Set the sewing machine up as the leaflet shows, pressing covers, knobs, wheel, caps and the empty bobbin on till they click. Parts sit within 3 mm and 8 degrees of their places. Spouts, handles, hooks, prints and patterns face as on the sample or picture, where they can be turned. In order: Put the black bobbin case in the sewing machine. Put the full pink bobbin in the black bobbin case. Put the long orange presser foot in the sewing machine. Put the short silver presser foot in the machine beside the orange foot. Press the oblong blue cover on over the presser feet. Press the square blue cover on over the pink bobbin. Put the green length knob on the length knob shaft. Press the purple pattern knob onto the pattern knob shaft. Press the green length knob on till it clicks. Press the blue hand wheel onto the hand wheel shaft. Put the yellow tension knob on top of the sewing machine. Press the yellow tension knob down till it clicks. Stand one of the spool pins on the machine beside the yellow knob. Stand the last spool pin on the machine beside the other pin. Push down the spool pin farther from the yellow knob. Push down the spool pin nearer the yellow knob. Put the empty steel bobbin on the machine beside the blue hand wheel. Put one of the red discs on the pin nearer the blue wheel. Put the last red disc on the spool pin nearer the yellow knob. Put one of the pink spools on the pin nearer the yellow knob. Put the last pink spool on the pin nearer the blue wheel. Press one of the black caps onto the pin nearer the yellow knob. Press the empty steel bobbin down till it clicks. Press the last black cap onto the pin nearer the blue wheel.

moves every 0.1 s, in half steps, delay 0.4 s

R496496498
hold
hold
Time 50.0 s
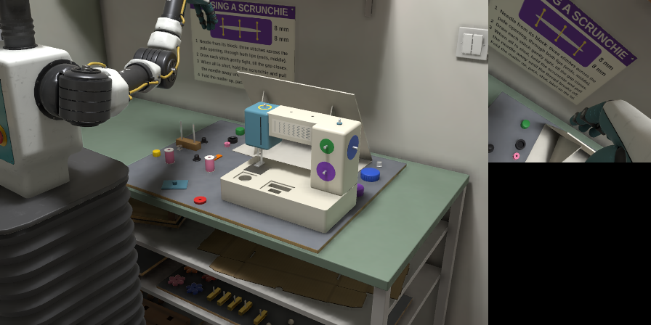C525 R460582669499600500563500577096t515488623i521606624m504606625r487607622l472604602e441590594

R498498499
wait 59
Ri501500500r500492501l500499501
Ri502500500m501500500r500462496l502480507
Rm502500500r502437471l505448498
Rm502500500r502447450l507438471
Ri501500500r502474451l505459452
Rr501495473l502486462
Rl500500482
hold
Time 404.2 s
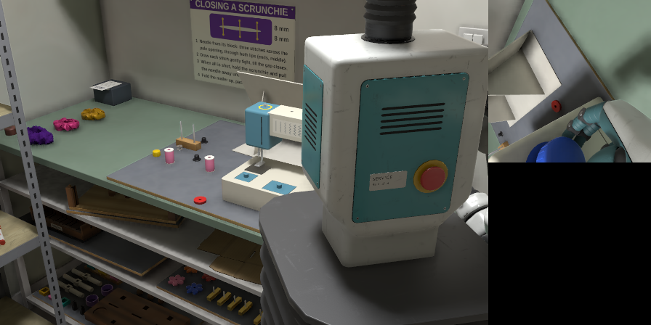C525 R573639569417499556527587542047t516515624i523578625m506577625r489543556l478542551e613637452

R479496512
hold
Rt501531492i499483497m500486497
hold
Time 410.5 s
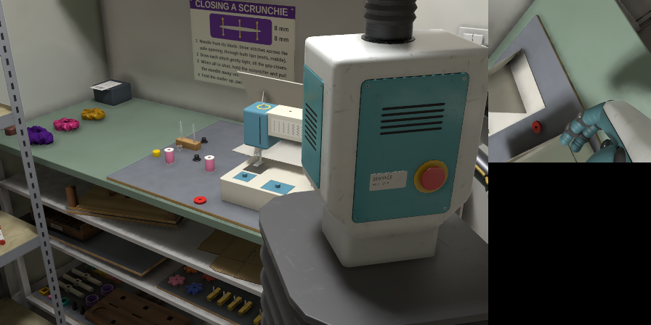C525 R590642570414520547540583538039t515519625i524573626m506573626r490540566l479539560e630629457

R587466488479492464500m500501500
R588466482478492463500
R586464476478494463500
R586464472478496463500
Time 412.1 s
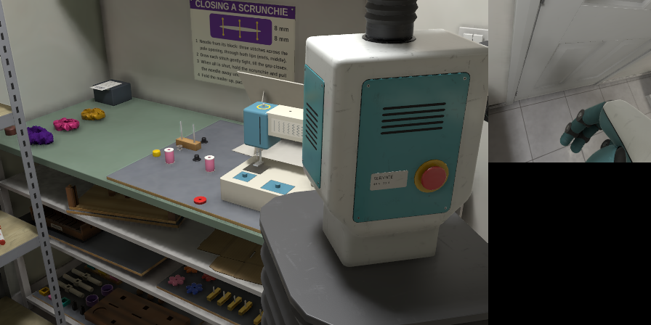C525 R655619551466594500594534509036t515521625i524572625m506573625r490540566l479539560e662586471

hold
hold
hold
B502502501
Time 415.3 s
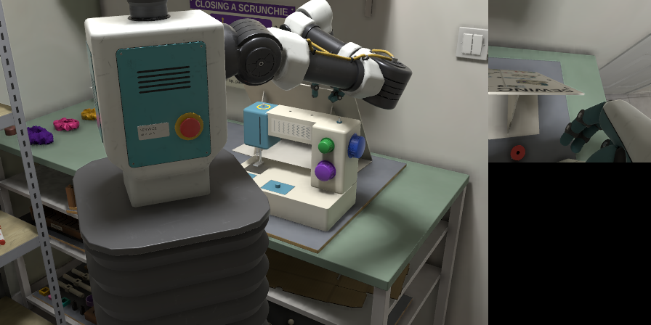C525 R549617615470595494592530523036t515521625i524572625m506573625r490540566l479539560e570584536

B550539515
B547537513
B543533512
B539530511
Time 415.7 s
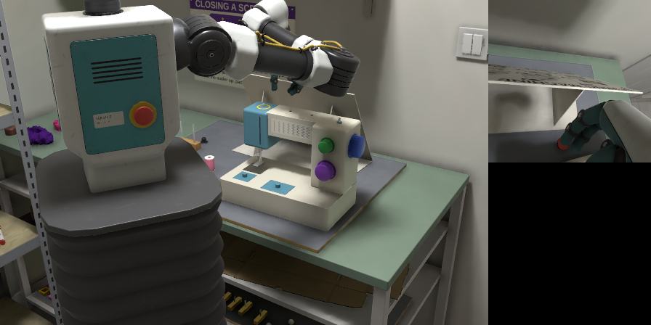C525 R522617633471595492591530527036t515521625i524572625m506573625r490540566l479539560e547583554

B532525510
B525520508
B517513505
B509507502
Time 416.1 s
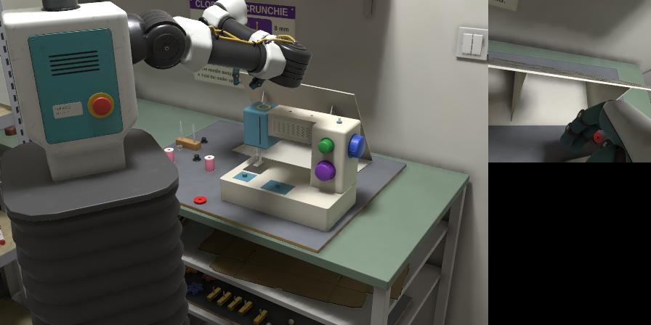C525 R496617649471595491590530530036t515521625i524572625m506573625r490540566l479539560e523583571

hold
hold
hold
hold
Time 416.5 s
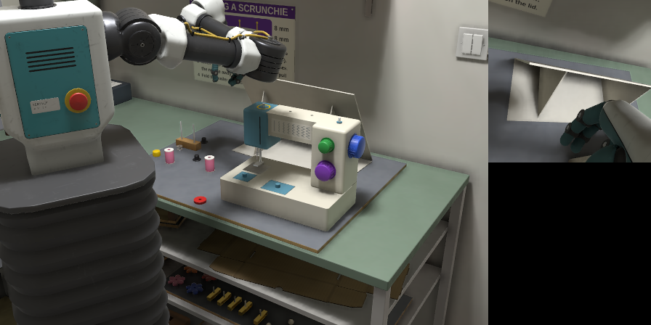C525 R482617657471595490590530532036t515521625i524572625m506573625r490540566l479539560e510582580

R491496500
hold
hold
hold
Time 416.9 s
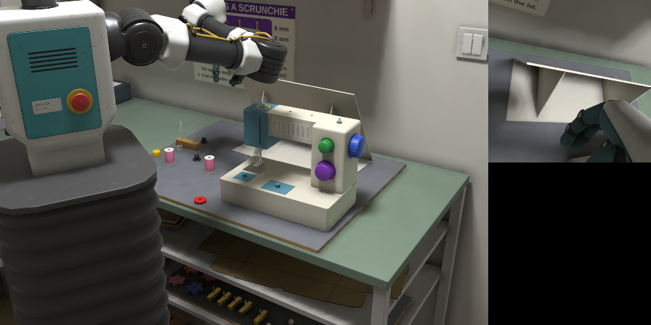C525 R484617656471595491590530532036t515521625i524572625m506573625r490540566l479539560e509583581

hold
hold
hold
hold
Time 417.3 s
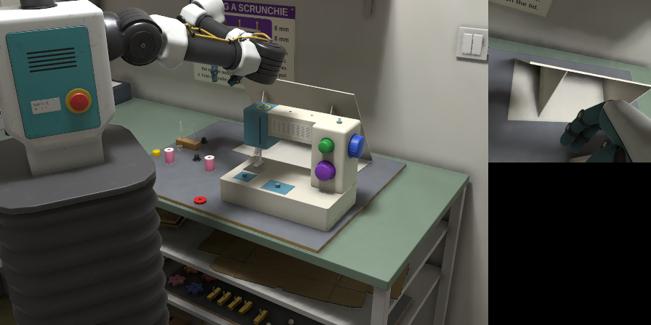C525 R482617656471595490590530532036t515521625i524572625m506573625r490540566l479539560e508584581

hold
hold
hold
hold
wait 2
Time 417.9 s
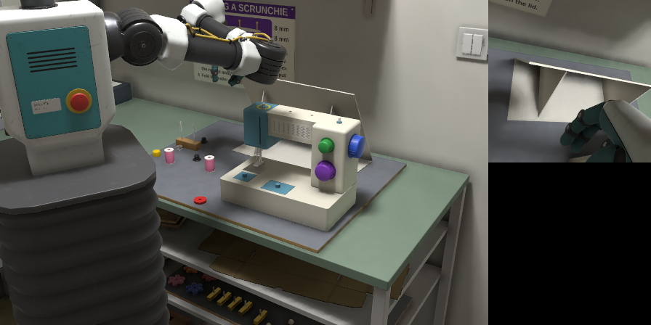C525 R483617656471595490590530532036t515521625i524572625m506573625r490540566l479539560e508583581

R486514507504496502500
R473536516510492502500
R452564526514488504500
R440580534516486503500
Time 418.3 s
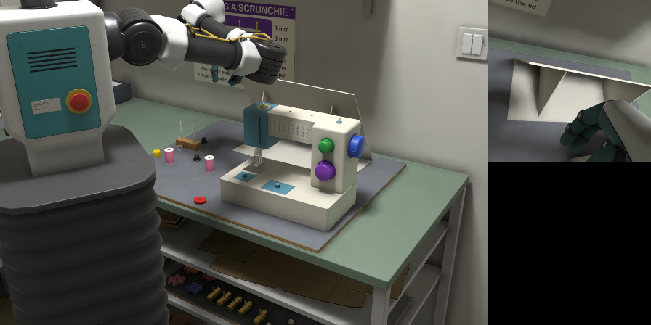C525 R483617656471595490590530532036t515521625i524572625m506573625r490540566l479539560e508583581

R426588536513486501500
R417588536512488499500
R407586534507490494500
R402582531505490489500
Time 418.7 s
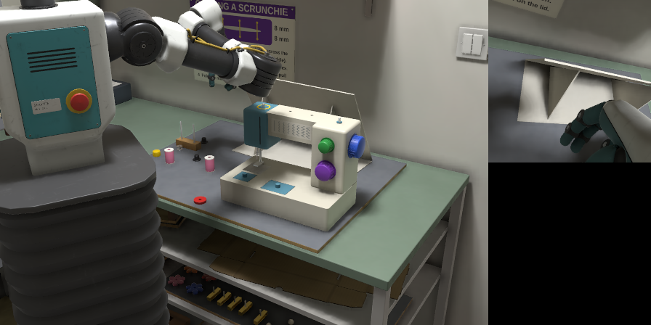C525 R479623659470595494588530537036t515521625i524572625m506573625r490540566l479539560e503594581

R396576529502490486500
R394570528500490482500
R390566528499492478500
R389562525500492476500
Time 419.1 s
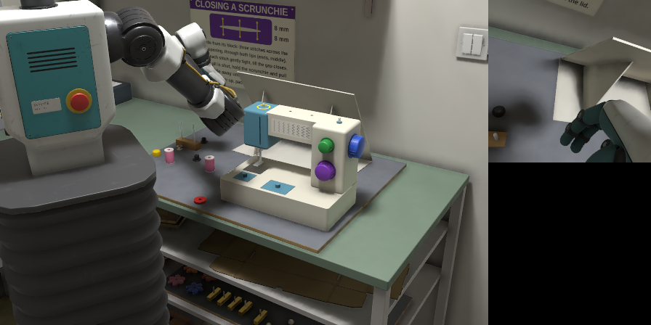C525 R462642667471596498584527547036t515521625i524572625m506573625r490540566l479539560e470622583

R389558521506492474500
R393554516507492475500
R413544508508494479500
R435532503507496486500
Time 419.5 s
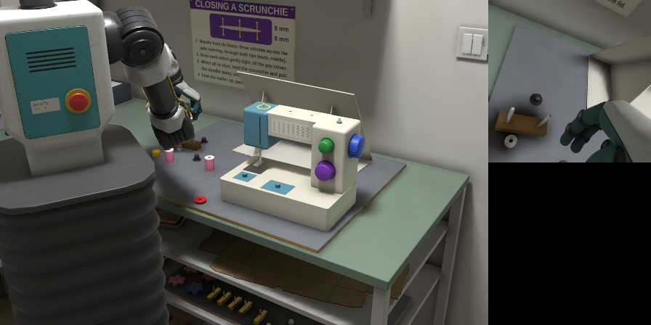C525 R445654672481598496584519551036t515521625i524572625m506573625r490540566l479539560e447627585

R465516499506498492500
hold
hold
hold
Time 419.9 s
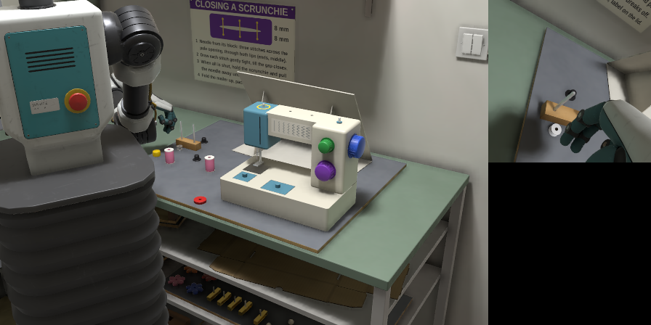C525 R424666676498600498583503556036t515521625i524572625m506573625r490540566l479539560e423625584

R499496497
hold
hold
hold
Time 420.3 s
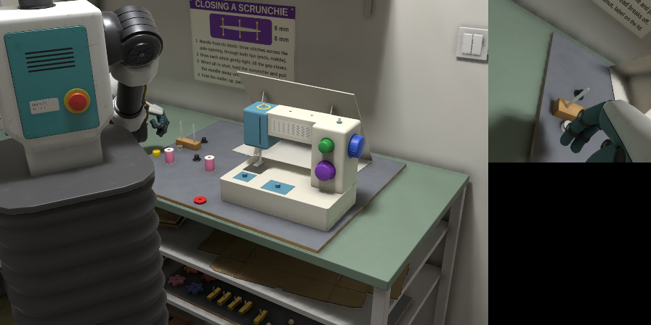C525 R421668676500600500582500557036t515521625i524572625m506573625r490540566l479539560e421625583

hold
hold
hold
hold
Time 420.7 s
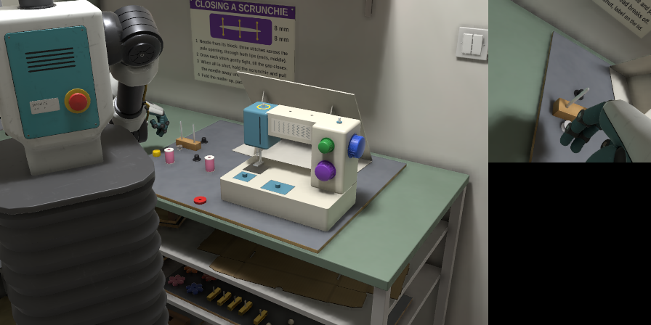C525 R421668676500600500582500557036t515521625i524572625m506573625r490540566l479539560e422625583

hold
hold
hold
hold
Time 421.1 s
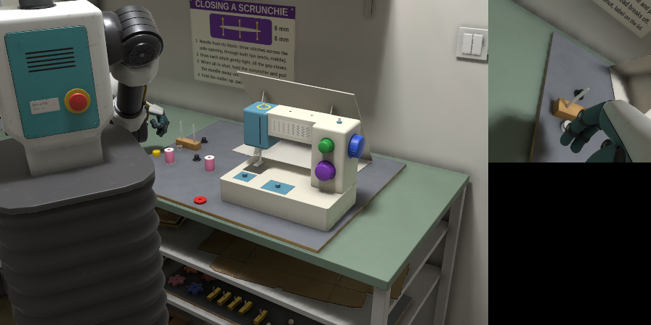C525 R421668676500600500582500557036t515521625i524572625m506573625r490540566l479539560e422625583

hold
hold
hold
hold
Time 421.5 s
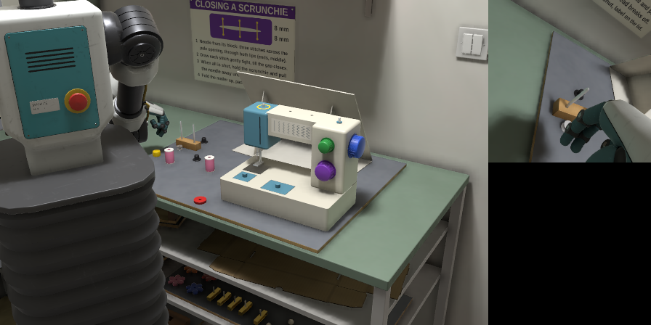C525 R421668676500600500582500557036t515521625i524572625m506573625r490540566l479539560e422625583

hold
R503510495
R507526490
R510540487
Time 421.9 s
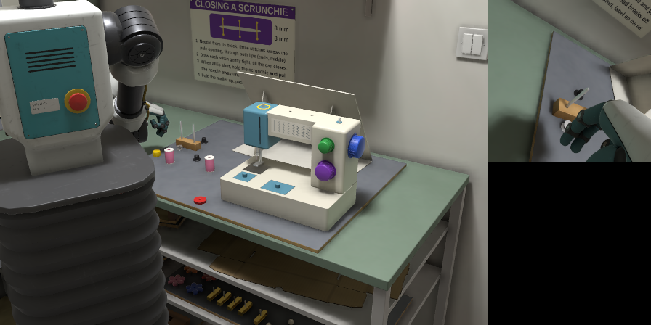C525 R421668676500600500582500557036t515521625i524572625m506573625r490540566l479539560e422625583

R510544487
R507538490
R503532493
R502524496500500500500
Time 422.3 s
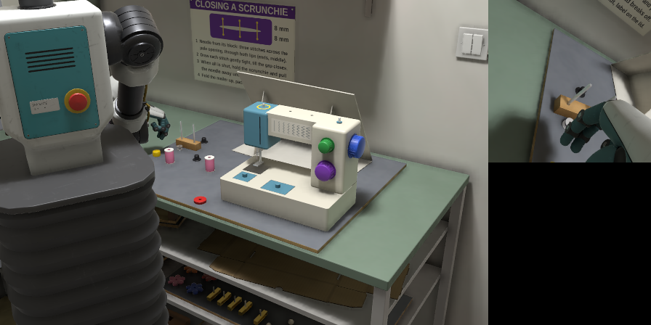C525 R422671675500600500582500557036t515521625i524572625m506573625r490540566l479539560e422626583

R500522496
R499512497
hold
hold
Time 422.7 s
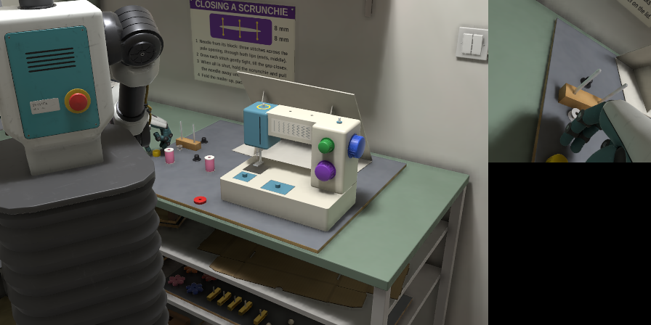C525 R424679674500600500582500557036t515521625i524572625m506573625r490540566l479539560e423627581

Rt500506499i500496500m500495500
hold
Rt500505500i500496500m500495500
Rt500503500i500496500m500495500
